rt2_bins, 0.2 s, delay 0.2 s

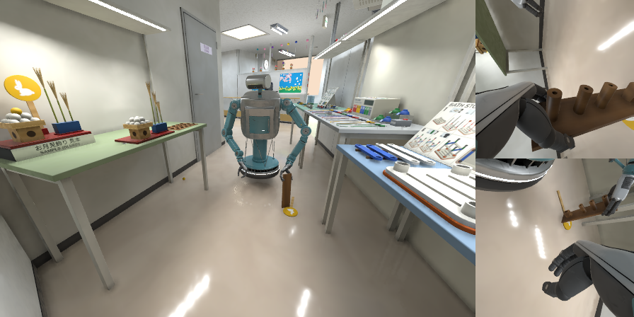R 400 -154 255, 42 -36 -83, 21 93 -29, 24, tips 15 27 124, 21 66 125, 4 66 126. L 468 285 292, 68 32 -66, -43 90 -1, 71, tips 16 -4 125, 22 -93 125, 4 -87 126. Base. Camera 1895 126 1036, -91 -19 -37, -19 98 -1

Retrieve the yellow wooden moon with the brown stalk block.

0 128 128 128 128 128 128 192 128 128 128 128 128 128 128 128 128 116 128 130 127 128 127 106 128 129 129 128 127 129 128 127 128 128 128 128
